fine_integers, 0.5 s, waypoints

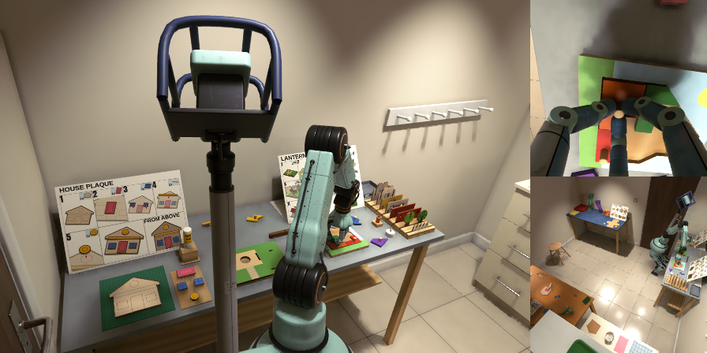R 296 -316 35, 1 -3 -100, 97 -25 2, 9, tips 0 -12 147, 11 6 147, -11 6 146. Base. Camera -640 329 893, 83 -29 -47, -30 -95 6
29613,-31577,3523,24648,19054,-116,879,0,-1232,14658,1100,617,14669,-1053,627,14649,0,0,0

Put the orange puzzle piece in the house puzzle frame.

29458,-31410,3302,24652,19059,-118,1485,0,-2111,14645,1583,1041,14568,-1684,948,14572,1,-1,0
